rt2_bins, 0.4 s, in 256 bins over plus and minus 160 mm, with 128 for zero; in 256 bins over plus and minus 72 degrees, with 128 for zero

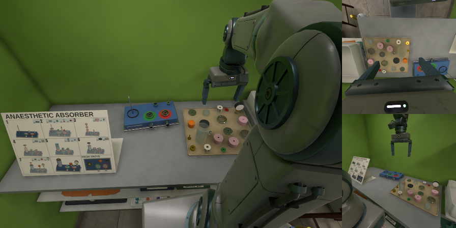R 399 -101 343, 0 0 -100, 0 100 0, 110. Base. Camera 2 138 723, 67 -10 -73, -15 -99 0

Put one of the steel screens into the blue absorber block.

0 128 129 128 128 128 128 0 130 128 122
